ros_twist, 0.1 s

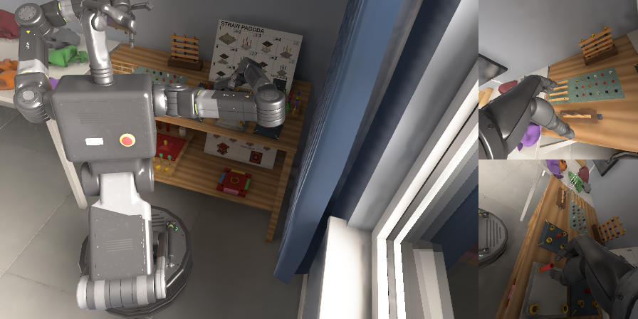R 272 -419 872, 0 0 -100, 65 76 0, 11, tips 15 28 125, 15 64 126, 6 45 66, -10 41 59, -22 41 53. L 500 -61 1050, 0 0 -100, -100 0 0, 96, tips 15 12 123, 21 -106 124, 4 -106 125, -13 -107 122, -28 -104 102. Base. Camera -952 -215 1757, 69 -17 -70, -17 -98 8

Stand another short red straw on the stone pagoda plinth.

right_twist: {linear: {x: 0.084, y: -0.141, z: 0.104}, angular: {x: 0.00, y: 0.00, z: -0.27}}
right_gripper: {position: 0.023}
right_thumb: {thumb_x: 0.000, thumb_y: 0.000, thumb_z: 0.000}
right_index: {index_x: 0.000, index_y: 0.000, index_z: 0.000}
right_middle: {middle_x: 0.000, middle_y: 0.010, middle_z: 0.008}
right_ring: {ring_x: 0.000, ring_y: 0.000, ring_z: 0.000}
right_little: {little_x: 0.000, little_y: 0.000, little_z: 0.000}
left_twist: {linear: {x: 0.000, y: 0.000, z: 0.000}, angular: {x: 0.00, y: 0.00, z: 0.00}}
left_gripper: {position: 0.096}
left_thumb: {thumb_x: 0.000, thumb_y: 0.000, thumb_z: 0.000}
left_index: {index_x: 0.000, index_y: 0.000, index_z: 0.000}
left_middle: {middle_x: 0.000, middle_y: 0.000, middle_z: 0.000}
left_ring: {ring_x: 0.000, ring_y: 0.000, ring_z: 0.000}
left_little: {little_x: 0.000, little_y: 0.000, little_z: 0.000}
cmd_vel: {linear: {x: 0.000, y: 0.000}, angular: {z: 0.00}}
